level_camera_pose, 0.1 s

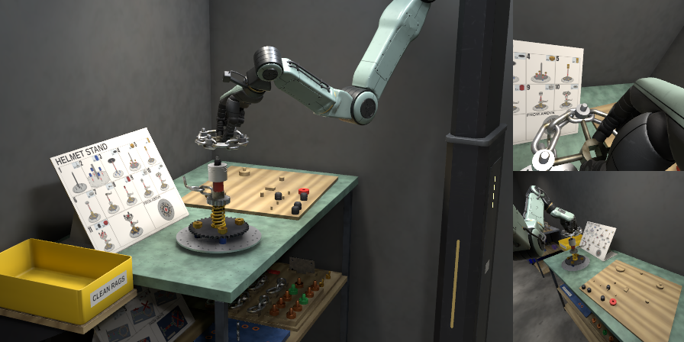R -92 465 1997, -26 96 -6, -35 -4 93, 14, tips 21 34 149, 21 79 150, 8 54 76, -13 52 68. Camera 763, 0 27 96, 100 0 0
R477616749474596494465496593014t500500500i500500500m500500500r500500500

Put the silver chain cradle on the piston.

R475618742474597495466496594000t505540483i507461482m500499501r500499500
